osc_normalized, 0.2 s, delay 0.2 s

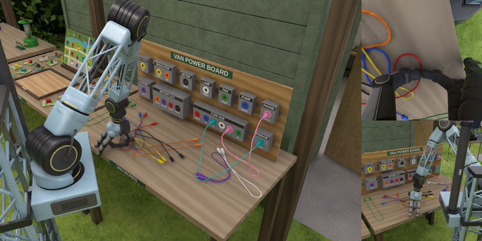R 312 410 3, -3 14 -99, -100 3 4, 0, tips 0 -12 157, 30 107 170, 0 8 160, -30 110 169. Base. Camera 178 -888 985, 29 79 -54, 94 -34 1

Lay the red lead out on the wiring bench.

[-0.004, 0.001, 0.223, 0.000, 0.000, 0.000, 1.00, 0.000, 0.009, -0.010, 0.000, -0.013, 0.008, 0.000, -0.015, -0.015, 0.000, -0.043, 0.030, 0.000, 0.000, 0.000]
